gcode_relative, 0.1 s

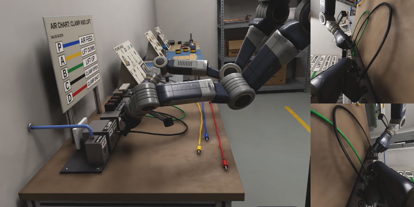R 669 -54 890, 62 5 -78, -4 100 4, 3, tips 18 33 107, 18 57 109, 6 45 63, -10 43 55, -22 42 50. L 668 157 891, 63 -6 -78, 4 100 -4, 3, tips 18 -33 107, 18 -57 108, 6 -45 63, -10 -44 55, -22 -42 51. Base. Camera 426 1006 1282, 14 -94 -32, -99 -11 -9

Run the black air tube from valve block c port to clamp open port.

T1 G91 G1 X0.0 Y0.0 Z0.0 A0.0 B0.0 C0.0 S0.0
T2 G91 G1 X0.4 Y-0.3 Z0.3 A0.2 B-0.4 C-0.5 S0.0
